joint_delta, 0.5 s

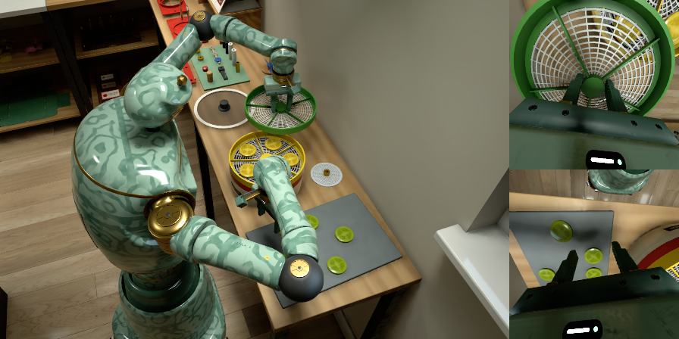R joints 110 52 -92 139 131 -107 103, 345 -181 109, 0 1 -100, -30 95 1, 63. L joints 127 36 -107 95 -103 105 -78, 520 182 182, 0 0 -100, -98 18 0, 40. Torso joints 266. Base. Camera 78 -827 1107, 22 63 -75, 94 -33 0

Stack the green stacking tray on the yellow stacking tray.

R391663484518369523348500 L470398572596507481785486 B500500500
